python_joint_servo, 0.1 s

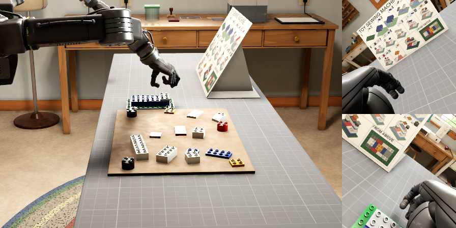R joints 95 13 -109 85 58 -66 101, 600 16 63, 2 15 -99, 97 -24 -2, 22, tips 14 16 92, 14 64 94, 5 36 64, -8 34 54, -18 34 49. L joints 122 81 -110 120 76 -68 41, 483 340 203, 0 0 -100, -100 1 0, 44, tips 13 -11 104, 20 -67 105, 5 -67 105, -9 -34 55, -18 -32 50. Torso joints 646. Base. Camera 75 -1644 565, 30 90 -32, 95 -31 0
right.servo_j([1.654, 0.228, -1.898, 1.481, 1.004, -1.149, 1.765])
right.gripper.move(0.022)
right.move_thumb(0.014, 0.016, 0.092)
right.move_index(0.014, 0.064, 0.094)
right.move_middle(0.005, 0.036, 0.064)
right.move_ring(-0.008, 0.034, 0.054)
right.move_little(-0.018, 0.034, 0.049)
left.servo_j([2.127, 1.411, -1.920, 2.086, 1.335, -1.195, 0.718])
left.gripper.move(0.044)
left.move_thumb(0.013, -0.011, 0.104)
left.move_index(0.020, -0.067, 0.105)
left.move_middle(0.005, -0.067, 0.105)
left.move_ring(-0.009, -0.034, 0.055)
left.move_little(-0.018, -0.032, 0.050)
torso.move(0.646)
base.move(0.000, 0.000, 0.000)

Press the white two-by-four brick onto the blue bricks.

right.gripper.move(0.060)
right.move_thumb(0.015, -0.006, 0.104)
right.move_index(0.018, 0.087, 0.105)
right.move_middle(0.004, 0.071, 0.104)
right.move_ring(-0.008, 0.034, 0.055)
left.move_little(-0.018, -0.033, 0.049)
